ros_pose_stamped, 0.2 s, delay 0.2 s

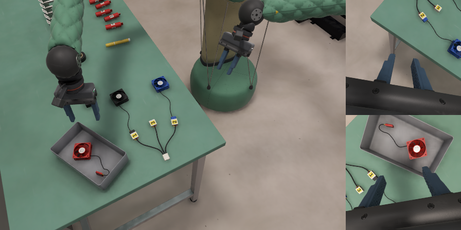R 682 -938 1017, 23 -6 -97, -26 -96 0, 72. L 634 -414 1007, 31 -50 -81, -85 -53 0, 33. Camera 1213 -788 1720, -53 15 -84, 32 95 -3
right_pose: {position: {x: 0.6816, y: -0.9379, z: 1.0166}, orientation: {x: 0.984, y: -0.132, z: 0.119, w: 0.016}}
right_gripper: {position: 0.0722}
left_pose: {position: {x: 0.6344, y: -0.4136, z: 1.0072}, orientation: {x: 0.832, y: -0.462, z: 0.270, w: 0.149}}
left_gripper: {position: 0.0327}

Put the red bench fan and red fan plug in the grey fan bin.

finished: true
